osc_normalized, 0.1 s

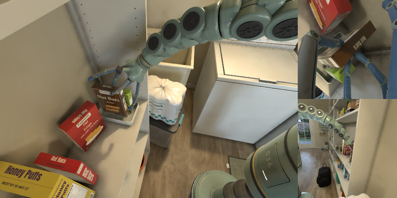R 767 -149 220, 67 11 -74, 3 -99 -11, 26, tips 0 -22 191, 102 -33 189, 10 14 190, -11 15 190, -102 -33 190. Camera 517 240 676, 15 -62 -77, -97 -22 -1

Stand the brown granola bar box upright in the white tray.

[0.001, -0.001, -0.057, 0.000, 0.000, 0.000, 0.88, 0.000, 0.000, 0.000, 0.000, 0.000, 0.000, 0.000, 0.000, 0.000, 0.000, 0.000, 0.000, 0.000, 0.000, 0.000]
